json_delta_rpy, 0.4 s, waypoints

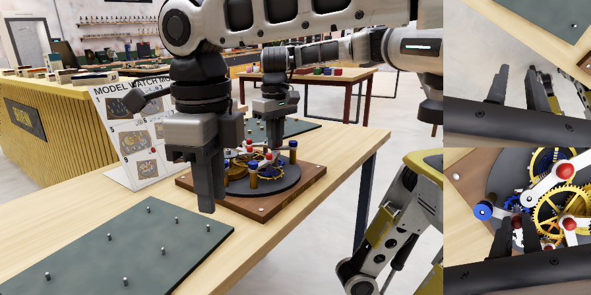R 374 -117 94, 0 0 -100, 86 52 0, 15. L 528 265 167, 0 0 -100, -40 -92 0, 24. Base. Camera 506 600 363, 1 -93 -36, -100 1 -7

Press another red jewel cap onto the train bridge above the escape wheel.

{"right": {"position": {"x": 0.0, "y": -1.4, "z": 1.0}, "grip": 0.22}, "left": {"position": {"x": -0.2, "y": -0.4, "z": 0.4}}, "base": {"forward": -0.1, "left": -0.1, "turn_left": 0.0}}
